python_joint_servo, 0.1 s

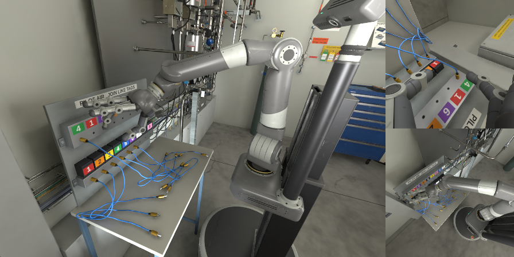R joints -73 0 -47 109 -122 -42 115, 545 371 1063, 38 66 -65, 14 65 75, 70, tips 0 -48 175, 30 125 157, 0 45 177, -30 124 157. Torso joints 561. Camera 97 750 1353, 36 -82 -45, -90 -43 6
arm.servo_j([-1.270, 0.003, -0.814, 1.903, -2.133, -0.735, 2.002])
arm.gripper.move(0.070)
arm.move_thumb(0.000, -0.048, 0.175)
arm.move_index(0.030, 0.125, 0.157)
arm.move_middle(0.000, 0.045, 0.177)
arm.move_ring(-0.030, 0.124, 0.157)
torso.move(0.561)

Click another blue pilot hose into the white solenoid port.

arm.servo_j([-1.295, -0.110, -0.748, 2.084, -2.226, -0.386, 2.010])
arm.gripper.move(0.069)
arm.move_thumb(0.000, -0.047, 0.174)
arm.move_ring(-0.030, 0.125, 0.157)
